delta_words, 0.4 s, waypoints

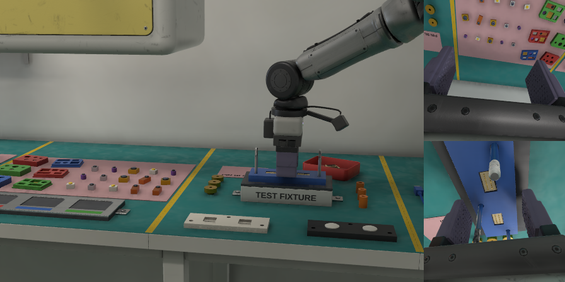R 150 303 1109, 0 100 0, -18 0 -98, 67. L -195 74 1160, 0 100 0, -98 0 18, 94. Base. Camera 369, 0 22 97, 100 0 0

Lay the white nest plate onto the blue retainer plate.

R left 3 up 63 near 4 tipaway 0 close 4 L right 0 B500500500
